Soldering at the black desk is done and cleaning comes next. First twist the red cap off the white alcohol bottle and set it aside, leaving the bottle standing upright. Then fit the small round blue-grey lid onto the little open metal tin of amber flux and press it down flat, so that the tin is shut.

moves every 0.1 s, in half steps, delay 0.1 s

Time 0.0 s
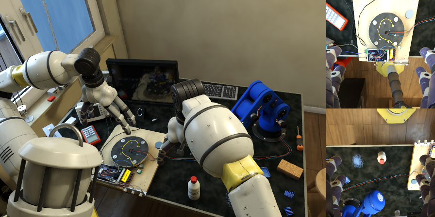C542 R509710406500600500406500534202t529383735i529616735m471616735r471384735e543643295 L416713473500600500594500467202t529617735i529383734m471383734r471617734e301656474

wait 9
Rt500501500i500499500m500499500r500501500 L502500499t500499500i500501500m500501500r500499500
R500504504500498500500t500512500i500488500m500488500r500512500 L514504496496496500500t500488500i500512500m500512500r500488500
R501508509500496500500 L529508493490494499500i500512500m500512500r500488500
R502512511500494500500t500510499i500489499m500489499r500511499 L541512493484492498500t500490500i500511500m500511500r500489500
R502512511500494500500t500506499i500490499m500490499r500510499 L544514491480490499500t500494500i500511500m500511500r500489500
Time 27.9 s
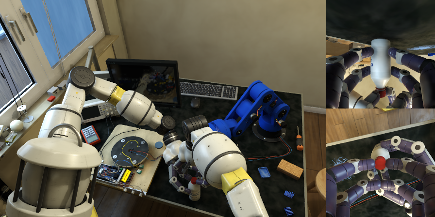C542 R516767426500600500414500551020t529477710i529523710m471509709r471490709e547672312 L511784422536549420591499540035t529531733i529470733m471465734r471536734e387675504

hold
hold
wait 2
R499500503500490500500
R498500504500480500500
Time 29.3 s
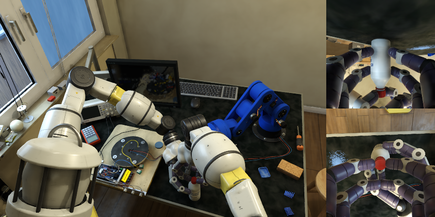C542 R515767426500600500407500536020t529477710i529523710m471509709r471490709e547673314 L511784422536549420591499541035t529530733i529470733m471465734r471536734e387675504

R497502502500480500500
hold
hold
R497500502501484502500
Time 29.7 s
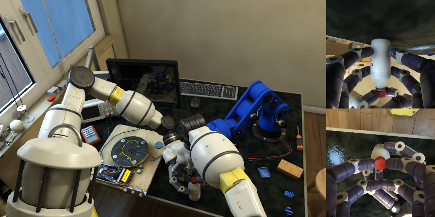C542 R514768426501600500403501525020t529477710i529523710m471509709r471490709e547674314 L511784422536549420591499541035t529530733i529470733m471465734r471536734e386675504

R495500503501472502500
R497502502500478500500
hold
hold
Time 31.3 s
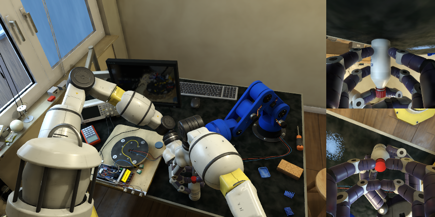C542 R512767426500600501400500498019t529478710i529522710m471509709r471490709e548676314 L511784423536548420591500541035t529530733i529470733m471465734r471536733e386676504

Rt500515492i500477488m500480488r500520488
Rt500506497i500490496m500491495r500509495
Rt500499500i500501500m500501500r500499500
Rt500497500i500503500m500504500r500496500
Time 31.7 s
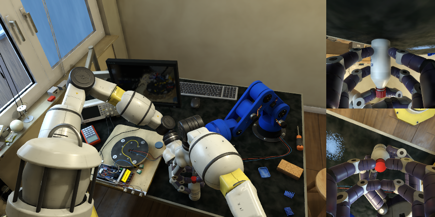C542 R512767426500600501400500498019t529478710i529522710m471510709r471490709e548676314 L511784423536548420591500541035t529530733i529470733m471465734r471536733e386676504

Rt500495500i500504500m500506500r500494500
Rt500488501i500512500m500519501r500481501
Rt500488501i500513500m500518501
Rt500496500i500506500m500514501
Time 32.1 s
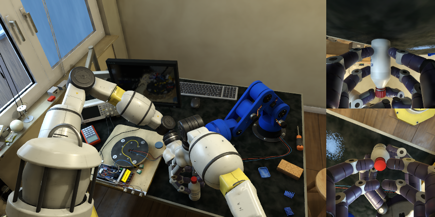C542 R512767427500600501400500498032t529471710i529528710m471518709r471482709e547676314 L511784422536548420591499541035t529530733i529470733m471465734r471536733e387675504

Rt500504500i500498500
Ri500495500
Rt500503500m500500501
hold
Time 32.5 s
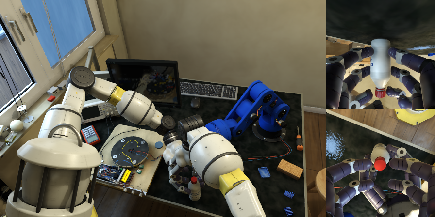C542 R512767427500600501400500498039t529468711i529532710m471531710r471469710e547676314 L511784422536549420591499541035t529530733i529470733m471465734r471536733e387675504

Rm500499500
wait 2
R504502502500506500500
R504504502498512501500
R507504503498520501500
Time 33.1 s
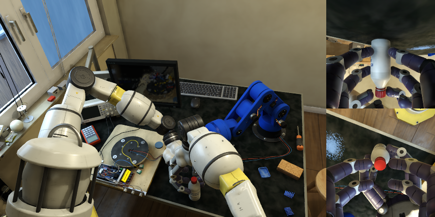C542 R512767427500600501400500499036t529469711i529531710m471531711r471469710e547676314 L511784422536549420591499541035t529530733i529470733m471465734r471536733e387675504

R508506502500524500500
R509504499500526500500
R509504499500526500500
R507504500500524500500
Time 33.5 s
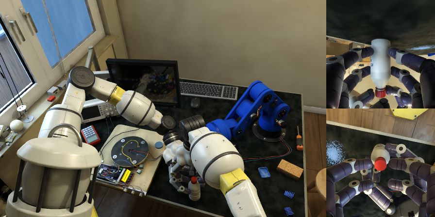C542 R514768426500600500401500517036t529469711i529531710m471531711r471469710e547675314 L511784422536549420591499541035t529530733i529470733m471465734r471536733e387675504

R506506501500520500500
R503504501500512500500
hold
R501502502
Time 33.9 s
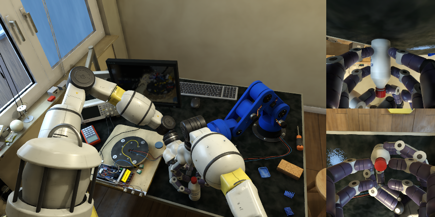C542 R515769426500600500405500531036t529469711i529531710m471531711r471469710e547674313 L511784422536549420591499541035t529530733i529470733m471465734r471536733e387675504

hold
Rt500503500i500497500m500496500r500503500
Rt500505500i500495500m500495500r500505500
R502502503m500495500
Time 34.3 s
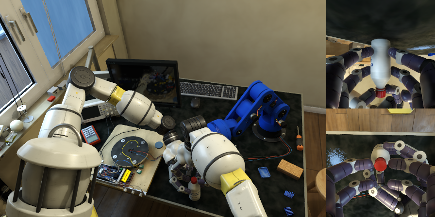C542 R515769426500600500405500531033t529471711i529530710m471529711r471471710e547674313 L511784422536549420591499540035t529530733i529470733m471465734r471536733e387675504

Rt500503500i500495500m500495500r500505500
R500502504t500503500i500495500m500495500r500505500
Rt500503500i500500501m500495500
Rt500498500i500501500m500495500r500505500
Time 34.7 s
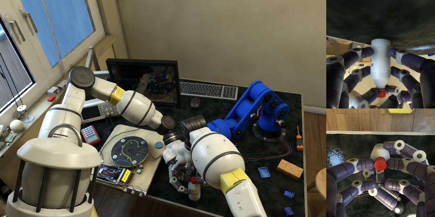C542 R515769427500600500405500531024t529475711i529525711m471523711r471477710e547675314 L511784422536549420591499540035t529530733i529470733m471465734r471536733e387675504

Rm500495500r500505500
Rm500495500
Rm500495500r500505500
Rm500495500r500505500
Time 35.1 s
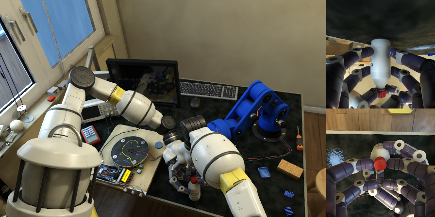C542 R515769427500600500405500531028t529473711i529526711m471517711r471482710e547675314 L511784422536549420591499540035t529530733i529470733m471465734r471536733e387675504

Rm500495500
Rm500495500r500505500
Rm500496500r500505500
hold
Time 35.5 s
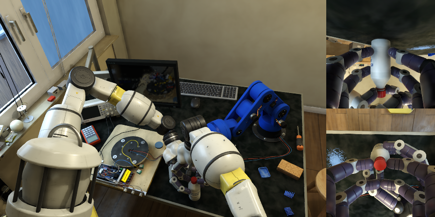C542 R515769427500600500405500531028t529473711i529526711m471511711r471487710e547675314 L511784422536549420591499540035t529530733i529470733m471465734r471536733e387675504

Rt500509497i500490496m500491495r500508495
Rt500507500i500496500m500498500r500503500
Rt500504500i500499500m500497499r500502499
Rt500508496i500489494m500488493r500512493
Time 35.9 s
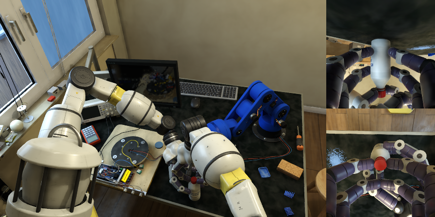C542 R515769427500600500405500531023t529476711i529524711m471510711r471489711e547675314 L511784422536549420591499540035t529530733i529470733m471465734r471536733e387675504

Rt500515491i500478487m500478485r500522486
Rt500518489i500473484m500474482r500526482
Ri500474486r500525484
R501500502t500518490i500473486m500474483r500526484
hold
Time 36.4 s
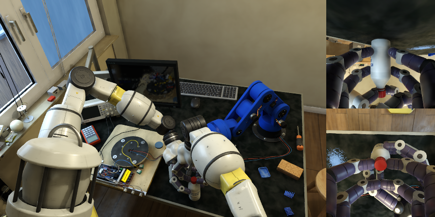C542 R515769427500600500405500531020t529477710i529523709m471509710r471490709e547675314 L511784422536549420592499540035t529530733i529470733m471465734r471536733e387675504

hold
R499500503500490500500
R495500503500480500500
R495500503498476501500
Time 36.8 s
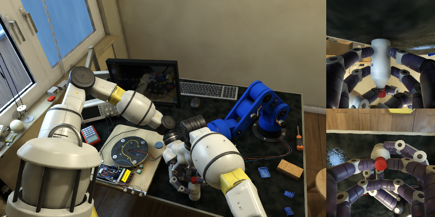C542 R515769427500600500404500528020t529478710i529523710m471509710r471490709e547675314 L511784422536549420592499540035t529530733i529470733m471465734r471536733e387675504

R495502503498476501500
R497502502500484500500
R498500501500494500500
hold
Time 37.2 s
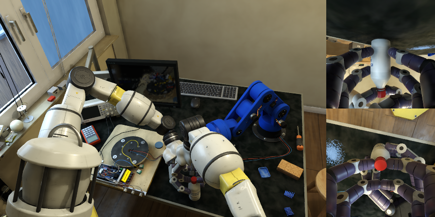C542 R513769427500600500401500513020t529478710i529523710m471509710r471490709e547676314 L511784422536548420591499541035t529530733i529470733m471465734r471536733e386675504

hold
R498500501500484500500
R494502502500472500500
R497502502500480500500
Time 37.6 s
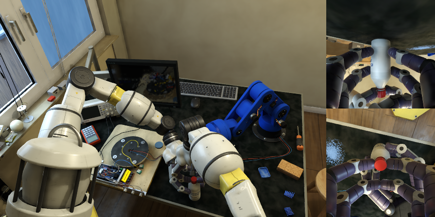C542 R513769427500600500400500509020t529478710i529523710m471509710r471490709e547676314 L511784422536548420591499541035t529530733i529470733m471465734r471536733e386675504

hold
R499502503498496501500
hold
hold
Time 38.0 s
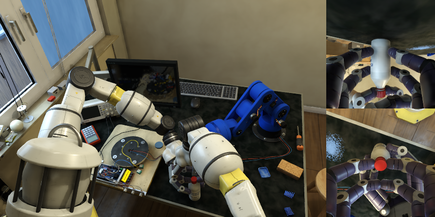C542 R513769427500600500400500501020t529478710i529523710m471509710r471490709e547677315 L511784422537548420591499541034t529530733i529470733m471465734r471536733e386675504

R497500499500482500500
R493500500500468500500
R496502500500476500500
R498502501500490500500
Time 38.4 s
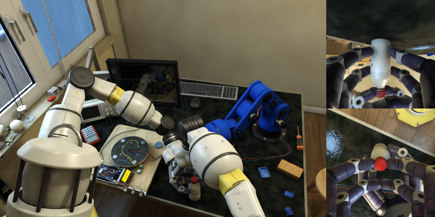C542 R512769427500600500400500490020t529478710i529523710m471509710r471490709e547677315 L511784422537548420591499541035t529530733i529470733m471465734r471536733e386675504

hold
hold
R498502501498488501500
R496502500498476501500
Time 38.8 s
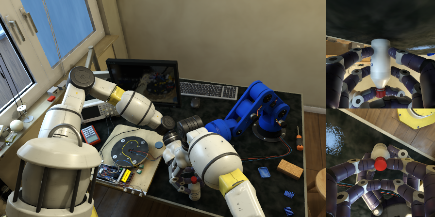C542 R512769427500600501401500487020t529478710i529523710m471509710r471490709e547677315 L511784422536548420591499541035t529530733i529470733m471465734r471536733e386675504

R493502500500470500500
R493500500500472500500
R497502499500482500500
R501502502
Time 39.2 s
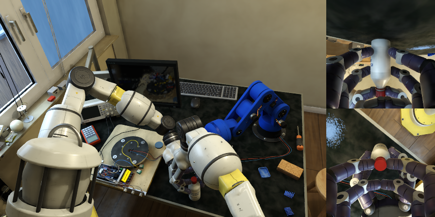C542 R510769427500600500405500468020t529478710i529523710m471509710r471490709e548679315 L511784422536549420591499541035t529530733i529470733m471465734r471536733e386675504

hold
hold
R497502499500480500500 L498526501
R491502497500456500500 L498524501
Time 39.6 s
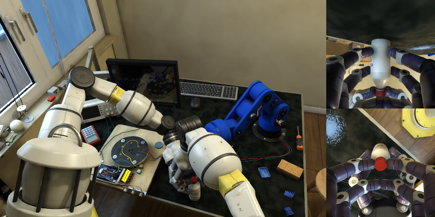C542 R510769427500600500406500466020t529478710i529523710m471509710r471490709e548679315 L511784422536549420591499541035t529530733i529470733m471465734r471536733e387675504

R488502493500436500500 L500522500
R486502490499426498500 L500520500
R487502487499418498500 L500518500
R489500483500418500500 L498514501
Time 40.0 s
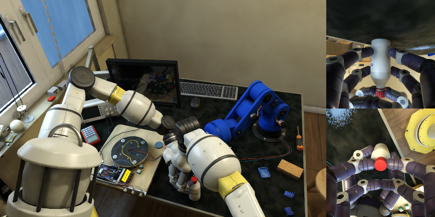C542 R508769425500600500430500429020t529478710i529523710m471509710r471490709e549681314 L511784422536549420591499541035t530530733i529470733m471465734r471536733e387675504

R492500481498418501500 L500512500
R497500481498418501500 L499510498
R497502481498418501500 L498508501
R501502480500420500500
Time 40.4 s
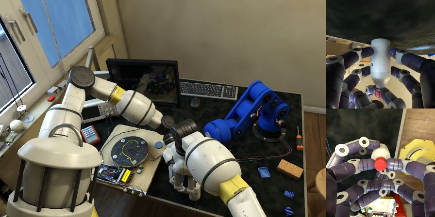C542 R505769421500600500486500401020t529478710i529523710m471509710r471490709e552684312 L511784423536549420591499541034t530530733i529470733m471465734r471536733e387674504

R504500481500418500500 L500506500
R509500480498418501500
R512502482498418501500
R512502485500420500500
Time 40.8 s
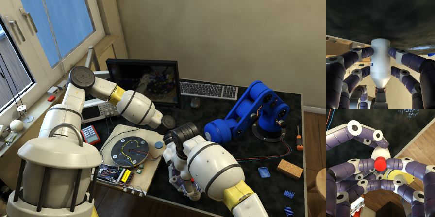C542 R506768417500600500546500411020t529478711i529523710m471509710r471490709e556688309 L511784423536549420591500541034t530530733i529470733m471465734r471536734e387674504

R516500487499420498500
R518502488499420498500 L499506498
R518502491498420501500
R520500494498422501500
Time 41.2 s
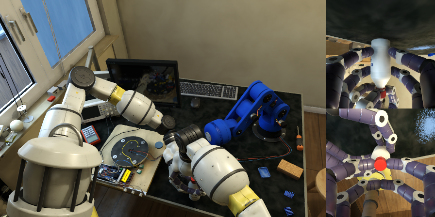C542 R509768414500600501590500455020t529478710i529523710m471509710r471490709e559691306 L511784423536549420591500541034t530530733i529470733m471465734r471536734e387674504

R521500499500418500500
R522502500499418498500
R521502503499418498500
R520500509500420500500
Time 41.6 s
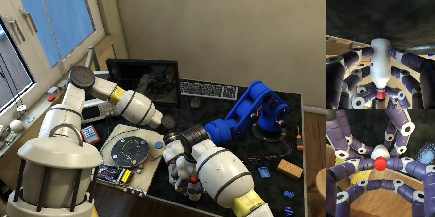C542 R514768413500600500599500516020t529478710i529523710m471509710r471490709e561694305 L511784422536549420591500541035t530530733i529470733m471465734r471536734e387675504

R519500511500420500500
R518502512501420497500
R514500515501420497500
R514500517501420497500
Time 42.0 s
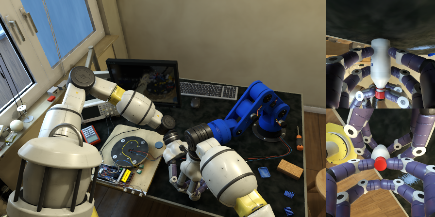C542 R518768415499600500571501570020t529478710i529523710m471509710r471490709e561697306 L511784423536549420591500540034t530530733i529470733m471465734r471536734e387674504

R510502520502420499500
R506500520502422499500
R505500518502432499500
R500500514501448497500
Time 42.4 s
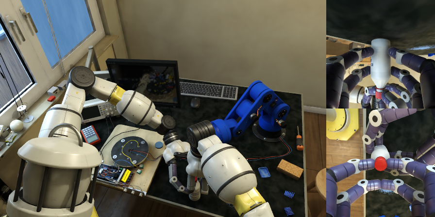C542 R520768419499600500517500599020t529478710i529523710m471509710r471491709e559699308 L511784422535549420591500540035t530530733i529470733m471465734r471536734e387674504

R500500507501472497500
R499496503
R500494500
R500492500
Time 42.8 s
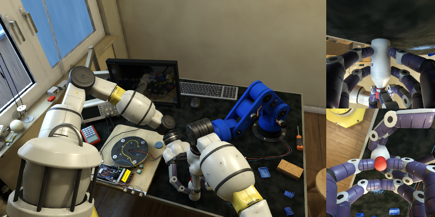C542 R520768421500600500492500600020t529478710i529523710m471509710r471490709e557699310 L511784422535549420591500540035t530530733i529470733m471465734r471536734e387674504

R500496500500500500500
hold
hold
R500500500i499474486
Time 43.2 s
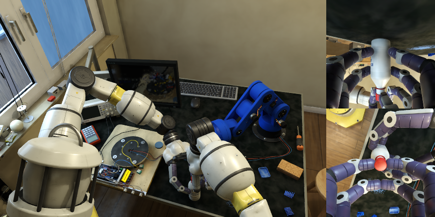C542 R520767421500600500493500600020t529478710i529523710m471509710r471490709e557698310 L511784422535549420592499540035t530530733i529470733m471465734r471536734e387675504

hold
hold
R500498500
hold
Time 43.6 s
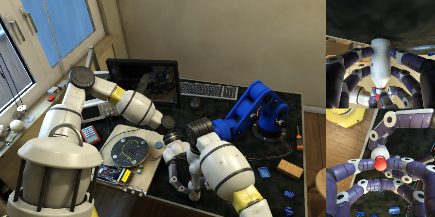C542 R520767421500600500493500600020t529478710i529523710m471509710r471490709e557698310 L511784422536549420592499540035t530530733i529470733m471465734r471536734e387674504

hold
hold
R500490500 L500502500t500481493i500528489m500531489r500469489
R500478500 L500500500t500493498i500510497m500511497r500489497
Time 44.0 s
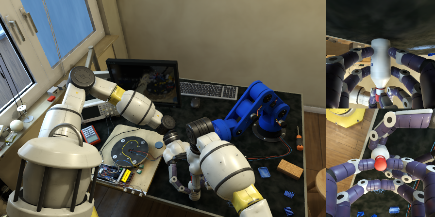C542 R520766420500600500493500600020t529478710i529523710m471509710r471490709e557698310 L511784422535549420592499540035t530530733i529470733m471465734r471536734e387674504

R500466500 Lt500501500i500499500m500499500r500501500
R506464501 Lt500503500i500497500m500497500r500503500
R524470508500502500500 Lt500505500i500495500m500496500r500504500
R544480512500504500500 Lt500514500i500484501m500489500r500512500
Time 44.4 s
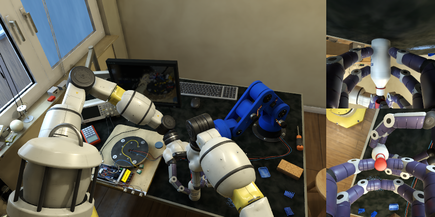C542 R520760420500600500493500600020t529478710i529523710m471509710r471490709e557694310 L511784422535549420592500540039t530533734i529468733m471462734r471539734e387674504

R555492515500506500500 Lt500513501i500485501m500489500
R558498515500506500500 L498498504i500490501m500494500r500505501
R558502515502506499500 L490490521t500502500r500499500
R558504515502506499500 L482480542
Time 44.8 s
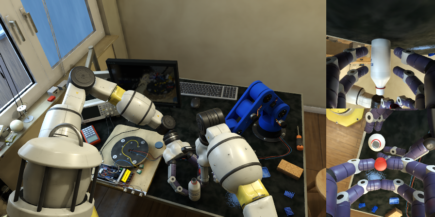C542 R531757423499600499496501600020t529478710i529523710m471509710r471490709e556693310 L511784423535548420592500540067t530547734i529454734m471452734r471549734e386675504

R555512515501506497500 L473468565501498502500m500501500
R553522516501506497500 L466462579502496503500r500499500
R544536512502506496500 L461458580504490507500e420482497
R537546509502506496500 L461458573508482512500e401494498
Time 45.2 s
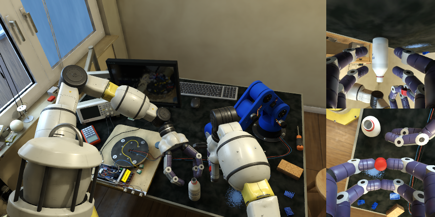C542 R542760427498600499501501600020t529478710i529523710m471509710r471490709e555695312 L506778435537549421590500543068t530547734i529453734m471453734r471547734e376672504

R525552505t501518489i499474486 L464462562510476515500e397500495
R519556507501504497500i499474486 L467464552512472518500e401496490
R515560505i499474486 L471466547512470518500e412492486
R514560503501504497500 L471466547512470518500e421488482
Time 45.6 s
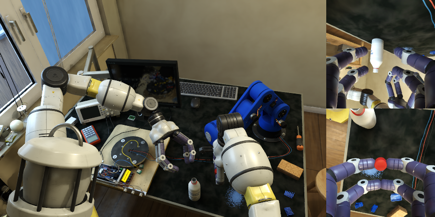C542 R549770429499600500504500600020t530478710i529523710m471509710r471490709e556700312 L498770449545558432581505558068t530547734i529453734m471453734r471547734e354671503

R514558503 L471468547512470518500e430488481
R512558504500502500500 L471470547513470520500e439488480
R508558502500502500500 L471474550513470520500e446488480
R506558501 L472480552513470520500e460470476
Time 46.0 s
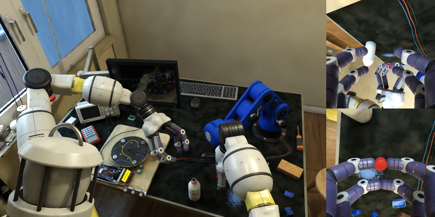C542 R552783429500600500506500600020t530478710i529523710m471509710r471490709e557707312 L492764460551569449564509576068t530547734i529453734m471453734r471547734e337670499

R503548501 L470486553512472518500e478438466
R502542499 L470488553515472519500e492412458
R502536499 L468492554515470519500e503402450
R500528500 L466496558515468519500
